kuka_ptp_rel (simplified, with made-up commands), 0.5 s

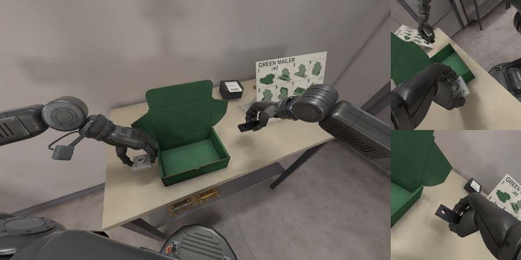R joints 77 46 -68 109 64 -64 33, 514 -110 1003, 6 12 -99, 86 50 11, 25, tips 15 26 124, 21 66 125, 4 67 125, -12 66 122, -27 64 109. L joints 23 98 -21 138 116 -52 -26, 270 243 998, -9 -5 -99, -44 90 0, 51, tips 15 -13 124, 21 -79 125, 4 -78 126, -13 -75 121, -28 -74 109. Torso joints 294. Base. Head 13 45. Camera 91 19 1384, 66 16 -73, 23 -97 -1

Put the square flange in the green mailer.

R: PTP_REL {A1 -0.51, A2 -2.33, A3 -0.34, A4 3.23, A5 -3.79, A6 -1.16, A7 5.15}
R: GRIP(10.3)
L: PTP_REL {A1 17.20, A2 -33.60, A3 -6.69, A4 0.15, A5 -26.97, A6 -25.60, A7 25.44}
L: GRIP(36.3)
